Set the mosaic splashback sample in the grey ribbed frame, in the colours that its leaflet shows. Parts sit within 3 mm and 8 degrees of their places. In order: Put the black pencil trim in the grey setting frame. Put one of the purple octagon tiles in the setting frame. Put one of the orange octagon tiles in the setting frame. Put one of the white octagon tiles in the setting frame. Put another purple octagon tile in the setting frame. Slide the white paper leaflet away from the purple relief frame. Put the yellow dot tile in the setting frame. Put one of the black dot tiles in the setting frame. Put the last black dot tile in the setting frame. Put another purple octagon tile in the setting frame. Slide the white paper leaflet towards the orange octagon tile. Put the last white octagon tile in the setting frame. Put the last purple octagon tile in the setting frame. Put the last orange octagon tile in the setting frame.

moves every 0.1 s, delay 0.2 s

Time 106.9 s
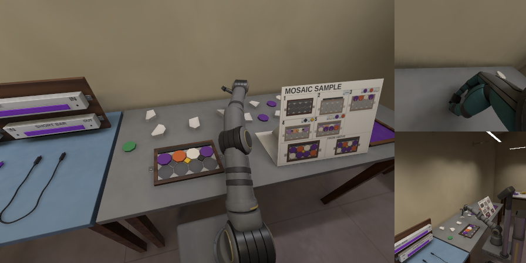C544 R555620432481597518567500574009t512524604i513554605m506536562e530584326 E488544

Rt501506498i501492497m500500498
Rt501511497i502489496m500500497
hold
R501500500t501512497m500500497
Ri501490497m500500497e506497499
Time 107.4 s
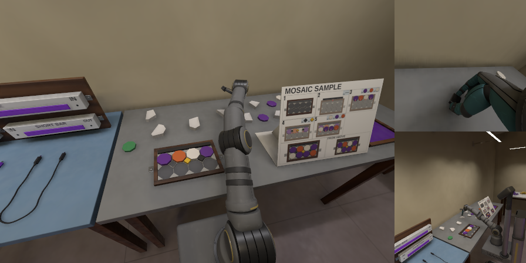C544 R555620432481597518567500574008t513524604i513552605m506537560e530584326 E488544

Re509495498
Rm500500497e512494498
Re512495497
R500499500e512495498
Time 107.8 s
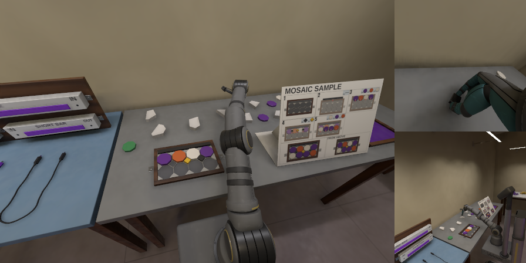C544 R555621432481597517567500574007t513525604i513553605m506537557e532583326 E488544

R500493500t501511497m500500498e511497499
R499485500e508498499
R493474494e500488492
R485467486501499499500m500501499e491473483
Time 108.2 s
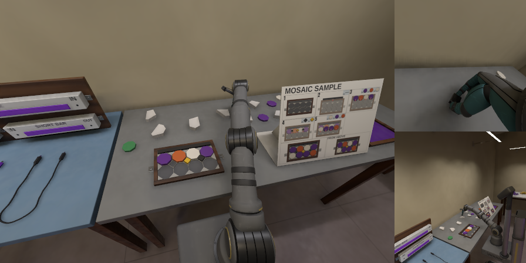C544 R555620432481597517567500574008t513525604i513553605m506537554e535582325 E488544

R471469474502498498500
R459478462502498498500
R451488453503498498500
R448495448502497498500
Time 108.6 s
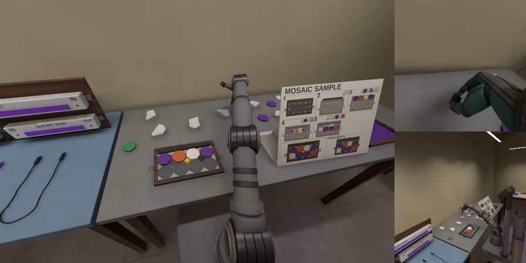C544 R547613424482597519566498575008t513525604i513553605m506537553e528573314 E488544

R448498447502497498500
R449500446502497498500
R449501446502497498500
R449501445502497498500
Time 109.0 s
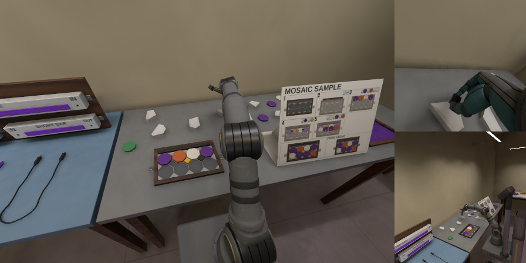C544 R531611408484596522564493577008t513525604i513553605m506538553e521559296 E488544

R450501444
R451501444501498498500
R453501443502498498500
R454500443502497498500
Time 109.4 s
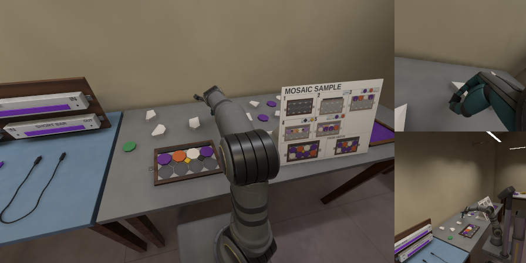C544 R515611391485596524561490578008t513525604i513553605m506538553e522553280 E488544

R455500442503497498500
R455499441502497498500
R457499440503498497500
R458499439502498497500
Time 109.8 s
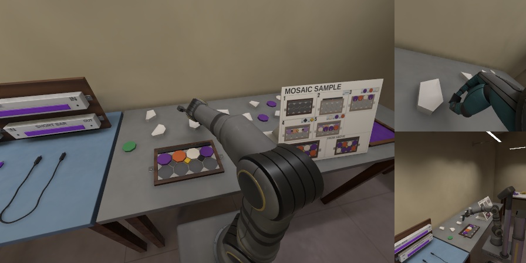C544 R501611373486596526558487580008t513525604i513553605m506538553e530550270 E488544

R460500438503498497500
R462500437502498498500
R465502437502498498500
R467503437502498498500
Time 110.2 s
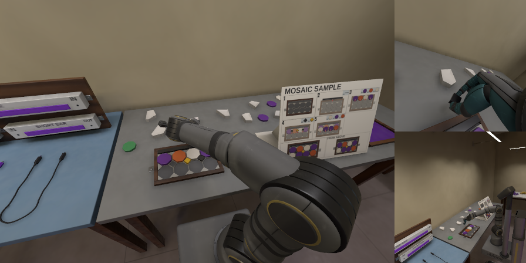C544 R488611354488595529556482581008t513525604i513553605m506538553e536550264 E488544

R472505443502498498500
R477507452502498498500
R484508465
R490509476
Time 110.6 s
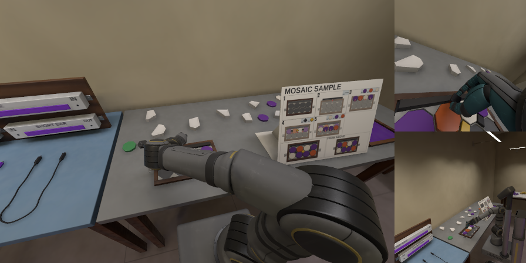C544 R478612335489594532553479582008t513525604i513553605m506538553e538550262 E488544

R495508487
R498506493
R499504498
hold
